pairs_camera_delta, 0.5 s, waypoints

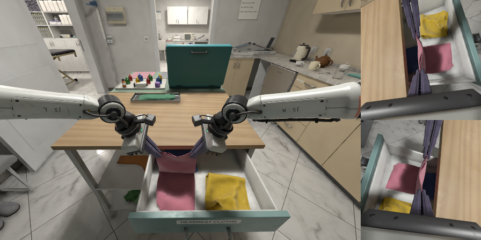R 52 135 528, -36 64 68, -1 -73 68, 3. L -90 134 529, 36 63 69, 1 73 -68, 3. Base. Head 0 34. Camera 1258, 0 -83 -56

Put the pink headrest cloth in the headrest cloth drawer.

R: position x=-4 y=+116 z=-19 rotation rx=-6.5 ry=+0.8 rz=-0.9 grip=-2 | L: position x=-2 y=+109 z=-13 rotation rx=-6.5 ry=-0.5 rz=+0.6 grip=-3 | base forward=+0 left=+0 turn_left=+0.0 | head pan=+0.0 tilt=+0.1
